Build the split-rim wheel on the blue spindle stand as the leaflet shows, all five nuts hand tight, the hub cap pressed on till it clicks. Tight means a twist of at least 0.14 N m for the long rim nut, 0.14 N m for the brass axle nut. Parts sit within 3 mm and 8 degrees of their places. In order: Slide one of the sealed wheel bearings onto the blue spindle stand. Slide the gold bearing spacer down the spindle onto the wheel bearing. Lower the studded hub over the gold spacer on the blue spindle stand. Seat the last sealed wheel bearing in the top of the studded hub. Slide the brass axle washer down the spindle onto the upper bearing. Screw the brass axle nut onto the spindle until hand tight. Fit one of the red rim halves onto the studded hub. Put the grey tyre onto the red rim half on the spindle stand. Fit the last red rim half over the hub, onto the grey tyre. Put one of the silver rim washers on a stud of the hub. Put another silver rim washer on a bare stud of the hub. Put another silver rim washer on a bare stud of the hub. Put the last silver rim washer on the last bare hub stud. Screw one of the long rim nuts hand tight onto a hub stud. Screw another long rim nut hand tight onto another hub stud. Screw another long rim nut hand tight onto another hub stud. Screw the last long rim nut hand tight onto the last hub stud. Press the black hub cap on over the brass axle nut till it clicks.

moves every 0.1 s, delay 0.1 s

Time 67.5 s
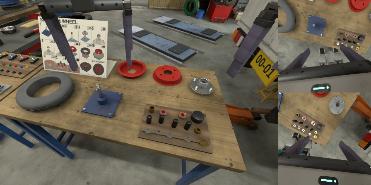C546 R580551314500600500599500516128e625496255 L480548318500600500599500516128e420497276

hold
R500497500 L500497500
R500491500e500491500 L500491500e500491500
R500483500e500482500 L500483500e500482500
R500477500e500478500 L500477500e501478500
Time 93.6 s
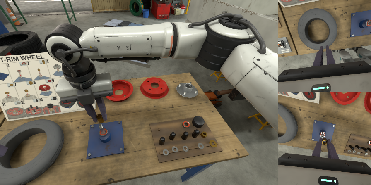C546 R469596307501600500598499521021e543529307 L405594279500600500599500516012e367534214

hold
hold
hold
hold
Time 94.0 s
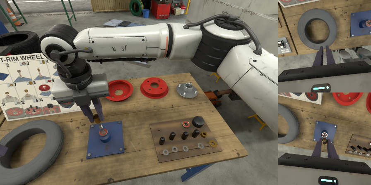C546 R467596307500600500598500521021e542529307 L405594279500600500599500516012e367534214

R500507501
R500514501
R500515500
R500513499
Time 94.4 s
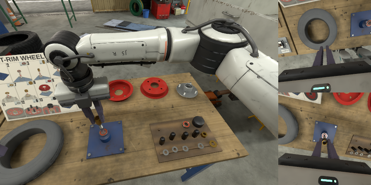C546 R467600307500600500598500521021e542530307 L405594279500600500599500516012e367534214

R500512500
R500512500
R500511500
R500509500
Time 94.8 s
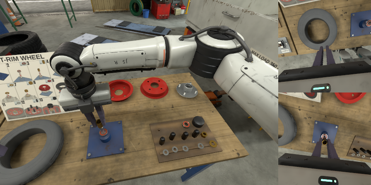C546 R467605307500600500598500521021e542533307 L405594279500600500599500516012e367534214

R500508500
R500508500
R500509500
R500511500
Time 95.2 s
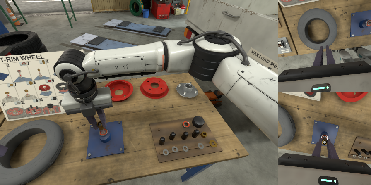C546 R467609307500600500598500521021e542535307 L405594279500600500599500516012e367534214

R500513500
R500514500
R500512500
R500509500
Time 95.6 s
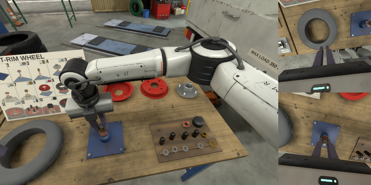C546 R467615307500600500598500521021e542538307 L405594279500600500599500516012e367534214

R500506500
R500505500
hold
hold
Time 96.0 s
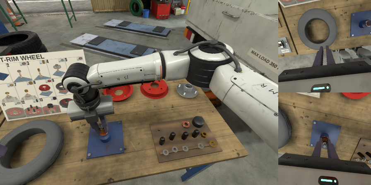C546 R467618307500600500598500521021e542540307 L405594279500600500599500516012e367534214

hold
hold
R500500500500500500510
hold
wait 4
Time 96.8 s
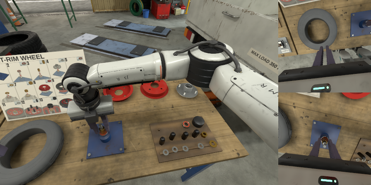C546 R467618307500600500598500521031e542540307 L405594279500600500599500516012e367534214

R500495500
R500485500
R503473502500501500540
R507464504500503500540
R519468512500508500540
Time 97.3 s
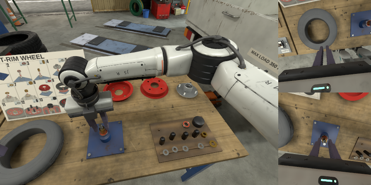C546 R468611307500600500598500521031e543537307 L405594279500600500599500516012e367534214

R536480525500515500540
R548492533499520500540
R551499535499522500524
R552503535500522499500
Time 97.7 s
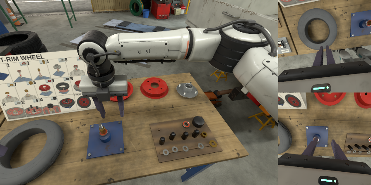C546 R482601317499600500600501500069e557532310 L405594279500600500599500516012e367534214

R552507534500522499500
R551509534500522500500
R551510535500521500500
R552511535500521499500
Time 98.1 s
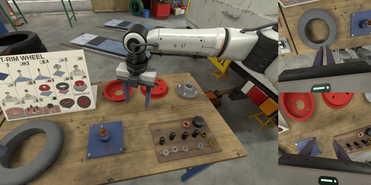C546 R505604332499600500594501466072e577533309 L405594279500600500599500516012e367534214

R552511535500522499500e530502492
R551510534500522499500e525501492
R551510534500522500500
R551510535500522500500
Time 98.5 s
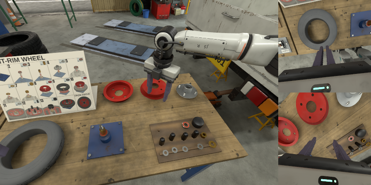C546 R528610347500600500578500437072e590536306 L404596279500600500599500516012e367534214

R551509535501521499500
R551510534501521499500
R551510534501522499500
R549510533501521500500
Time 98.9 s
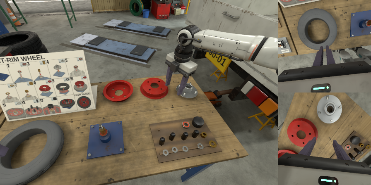C546 R551614362500600499553500415072e596538303 L405595279500600500599500516012e367534214

R544509531501519500500
R537507526501516499500
R529505521501512499500
R518504514501508499500
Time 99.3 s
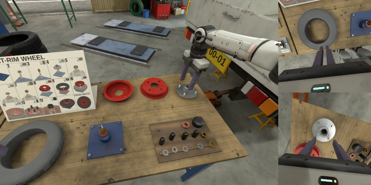C546 R571618375499600499525500403072e593542304 L405595279500600500599500516012e367534214

R507502506
hold
R499499501
R499500501500500500500
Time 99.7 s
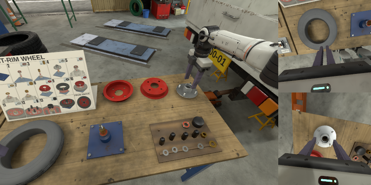C546 R576619379500600500518500402072e590543306 L405595279500600500599500516012e367534214

hold
hold
R500508499
R500517498
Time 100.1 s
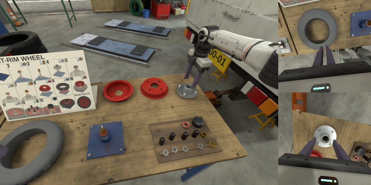C546 R576619379500600500518500402072e590543306 L405595279500600500599500516012e367534214

R500522499
R499522500
R499517500
R500511500
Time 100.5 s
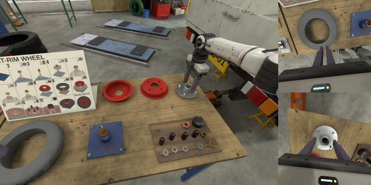C546 R576627379500600500518500402072e588547306 L405595279500600500599500516012e367534214

R500505500
R500502500
hold
R500500500500500500466
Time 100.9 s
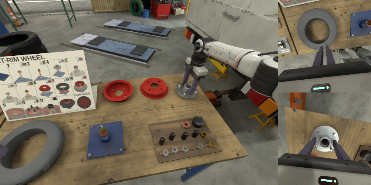C546 R576630379500600500518500402072e588548306 L405595279500600500599500516012e367534214

hold
hold
R500501500
hold
hold
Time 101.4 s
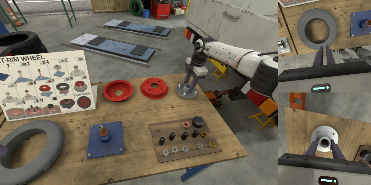C546 R576631379500600500518500402049e588548306 L405595279500600500599500516012e367534214

hold
hold
R500490500
R500478500
R499463500
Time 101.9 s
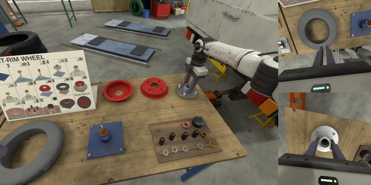C547 R576630378500600500518500402049e588548306 L405595278500600500599500516012e367534214

R495456497
R482461488
R468471479
R461481474e512486495 Le500500500
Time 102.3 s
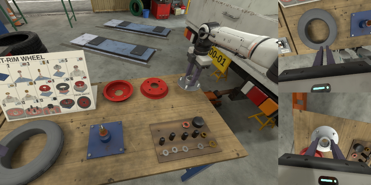C546 R572614376500600500518500402049e594540304 L405595279500600500599500516012e367534214

R458486472
R458489471499501501500
R457489471
R457489471
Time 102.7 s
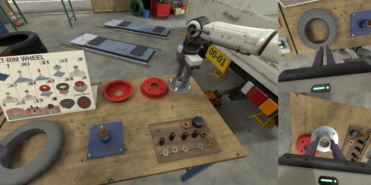C546 R555607364500600500518500402049e597535303 L405595278500600500599500516012e367534214

R457488472
R457489472
R457489471
R457489471500500500500
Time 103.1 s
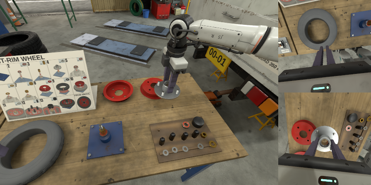C546 R536603352500600500517500402049e594533304 L405595279500600500599500516012e367534214

R458488472e478492507
R458489472e477490506
R458489472
R457489471
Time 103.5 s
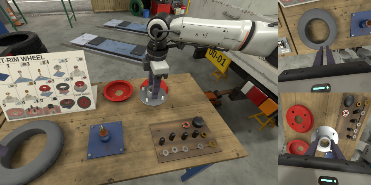C546 R517599339500600500517500401049e584530307 L405595279500600500599500516012e367534214

R457490471
R458493471500501500500
R458495472
R457496472
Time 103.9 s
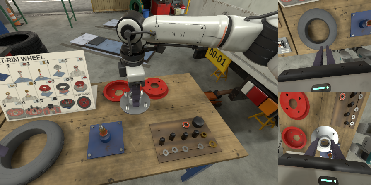C546 R498595327500600500517500401049e570527309 L405595279500600500599500516012e367534214

R457497471
R458497471500500501500
R461497474
R467497478
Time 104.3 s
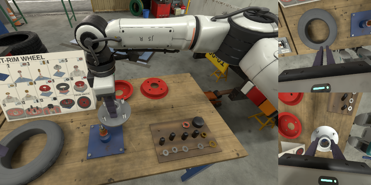C546 R479594314500600500516500401049e553527309 L405595279500600500599500516012e367534214

R475498483
R486498490
hold
hold
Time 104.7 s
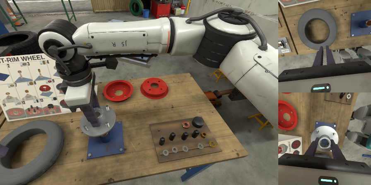C546 R467594307500600500516500401049e543526307 L405595279500600500599500516012e367534214

hold
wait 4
R500499499
hold
hold
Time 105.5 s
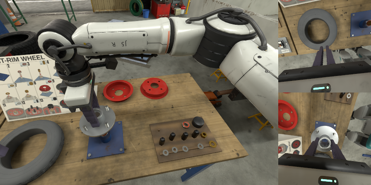C546 R467594307500600500516500401049e543526307 L405595279500600500599500516012e367534214

hold
R500505500
R499512501
R499515501
R500515500
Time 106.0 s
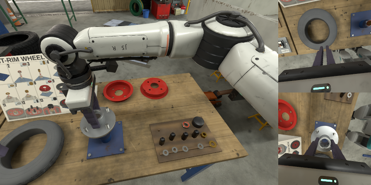C546 R467597307500600500516500401049e542528307 L405595279500600500599500516012e367534214

R501516499
R500518500
R500521500
R500521500
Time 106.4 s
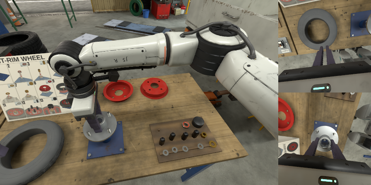C546 R467605307500600500516500401049e542532307 L405595279500600500599500516012e367534214

R500518499
R500513499
R500509500
R500505500
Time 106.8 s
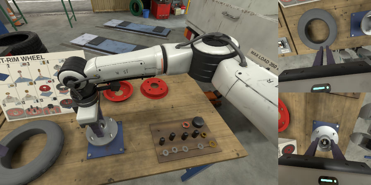C546 R467614307500600500516500401049e542537307 L405595279500600500599500516012e367534214

R500503500
R500503500
R500503500
R500503500
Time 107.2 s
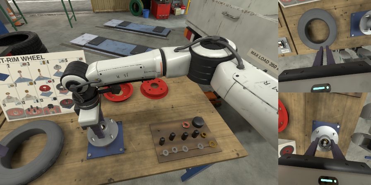C546 R467616307500600500516500401049e542538307 L405595279500600500599500516012e367534214

R500502500
R500502500
hold
R500500500
